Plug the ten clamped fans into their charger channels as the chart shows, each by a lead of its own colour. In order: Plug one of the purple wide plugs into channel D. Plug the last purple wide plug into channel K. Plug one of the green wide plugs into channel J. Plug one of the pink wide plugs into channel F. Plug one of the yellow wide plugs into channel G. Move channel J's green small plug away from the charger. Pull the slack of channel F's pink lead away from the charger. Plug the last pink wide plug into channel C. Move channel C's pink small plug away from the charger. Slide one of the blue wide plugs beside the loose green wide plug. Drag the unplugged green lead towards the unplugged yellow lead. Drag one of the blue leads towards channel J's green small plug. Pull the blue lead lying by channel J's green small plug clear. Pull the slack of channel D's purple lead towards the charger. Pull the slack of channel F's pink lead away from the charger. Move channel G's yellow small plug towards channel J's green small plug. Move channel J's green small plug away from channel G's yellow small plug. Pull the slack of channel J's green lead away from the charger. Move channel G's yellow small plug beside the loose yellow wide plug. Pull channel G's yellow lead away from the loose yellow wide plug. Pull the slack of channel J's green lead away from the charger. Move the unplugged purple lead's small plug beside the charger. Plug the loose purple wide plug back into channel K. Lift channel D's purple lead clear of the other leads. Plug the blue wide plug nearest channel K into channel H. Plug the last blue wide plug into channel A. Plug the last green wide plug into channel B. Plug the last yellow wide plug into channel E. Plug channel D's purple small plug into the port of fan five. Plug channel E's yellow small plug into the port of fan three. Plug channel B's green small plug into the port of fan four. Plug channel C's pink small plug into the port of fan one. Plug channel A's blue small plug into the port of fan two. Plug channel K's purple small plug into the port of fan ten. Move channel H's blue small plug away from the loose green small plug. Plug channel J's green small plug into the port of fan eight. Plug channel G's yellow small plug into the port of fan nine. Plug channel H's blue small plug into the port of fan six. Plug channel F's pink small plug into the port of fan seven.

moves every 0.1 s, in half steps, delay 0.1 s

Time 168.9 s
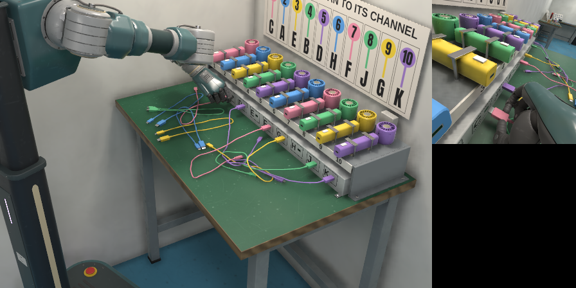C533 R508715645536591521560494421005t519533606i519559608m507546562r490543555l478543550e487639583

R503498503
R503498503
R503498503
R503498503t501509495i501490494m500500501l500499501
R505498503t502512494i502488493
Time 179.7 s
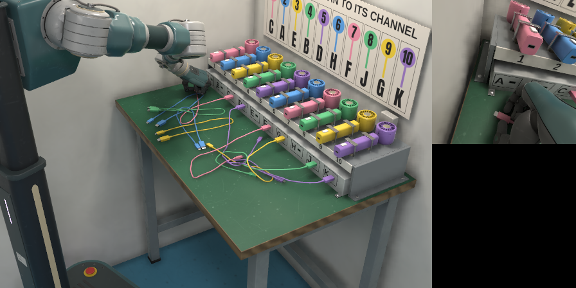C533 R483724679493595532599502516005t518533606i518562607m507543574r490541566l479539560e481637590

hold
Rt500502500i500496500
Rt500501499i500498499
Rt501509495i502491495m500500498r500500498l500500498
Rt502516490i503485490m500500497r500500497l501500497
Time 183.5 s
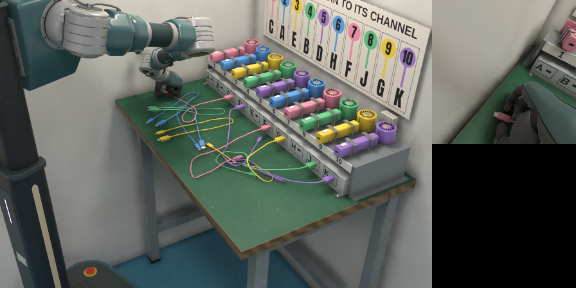C533 R455723672477595523576502565011t518528606i518565608m507543570r490541563l479539557e486634586

R499452484494508495500r500500502l500500502
R499432463487522491500i500499500
R498432444478534490500
R497454436471542488500
R495480437467548487500
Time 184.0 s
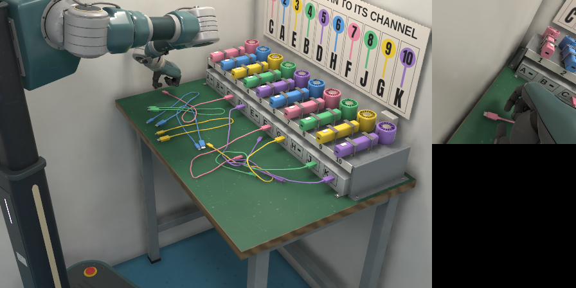C533 R456711666484597518584503555011t518528606i517566608m507543574r490541565l479539559e489625586

R495494437463550488500
R495498437462550493500
R498498438461552495500
R500500437462552499500
R497500436461550501500
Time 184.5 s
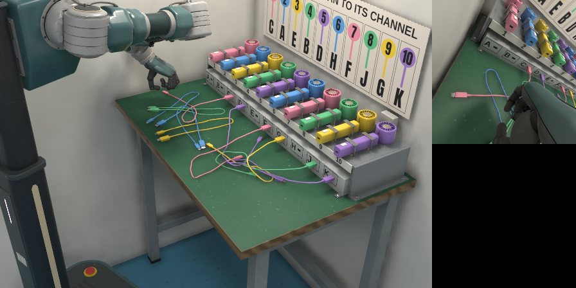C533 R456709649494600492599507513011t518528606i517565608m507543574r490541565l479539559e483625592

R497500436462550505500
R498500438463550509500e494518500
R499502435464550511500e499508498
R499504435465550515500e505496496
R501518433467546516500e512508486
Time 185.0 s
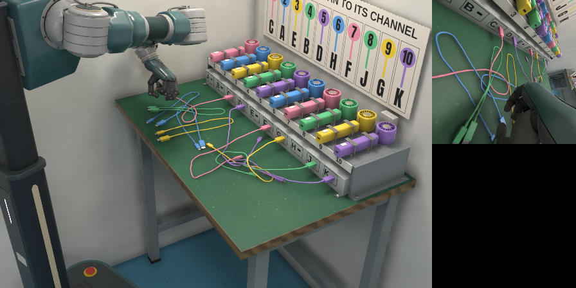C533 R455708632480592466594509467011t518528606i517565608m507543574r490541565l479539559e482629593

R501544429473540514500
R500550439482528510500
R498528467491514505500
hold
hold
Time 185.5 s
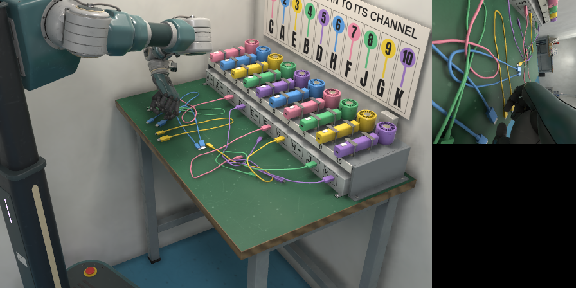C533 R455716617460582459579509440011t518528606i517565608m507543574r490541565l479539559e485634588

hold
R493516496500506494500
R487532491501512489500
R487534491502510491500
R493524498
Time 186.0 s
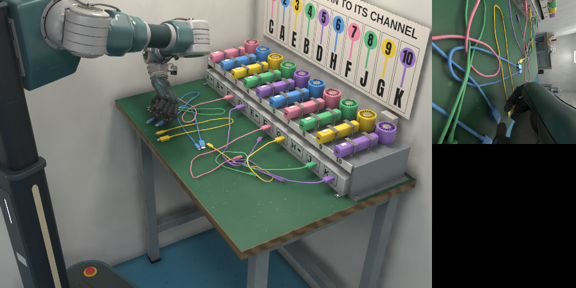C533 R454719616461583460577506436011t518528606i517565608m507543574r490541565l479539559e484636588

R498518501501502498500
R498514501
hold
hold
Rt501502501i500498501
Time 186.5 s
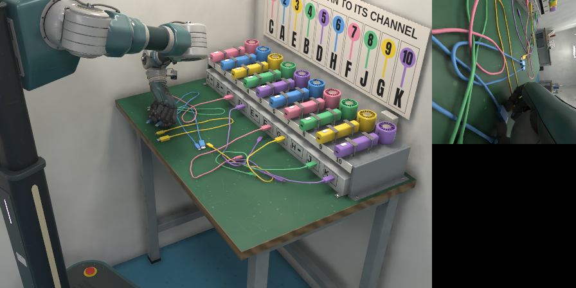C533 R453722616462584461575504435010t517529606i518565607m507543574r490541565l479539559e482638588

Rt501504501i501496501
hold
Rt501504500i501496501
Ri500496501
Ri500496501
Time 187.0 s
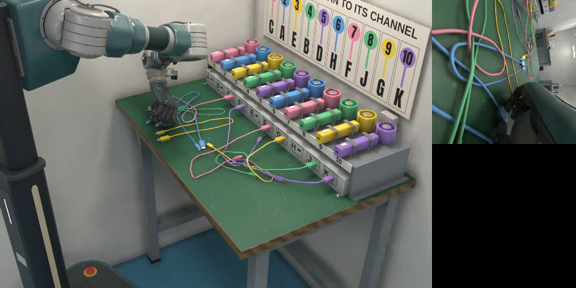C533 R454722616462584461575504434006t517532607i518563607m507543574r490541565l479539559e482638588

Rt500502500i500495501
Rt501501498i501496499
Rt501509494i502489495m500500498r500500498l500500498
Rt502516490i503483490m500500497r500500497
Rt502517490i503483490m500500497l501500497
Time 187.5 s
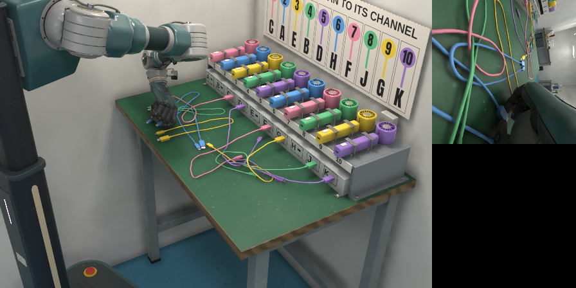C533 R454723616462584461575504434003t518534606i518562607m507543573r490541565l478539559e482638588

R496506501t502518490i503482490m500500497r500500497
R501504504501498502500m500500497r500500497l501501498
R502500506m500500497l501501498
R504494505501498502500t502518489m500500497r500500497l500500498
R507494510501496502500t502518488i504482489m500500497l500500498
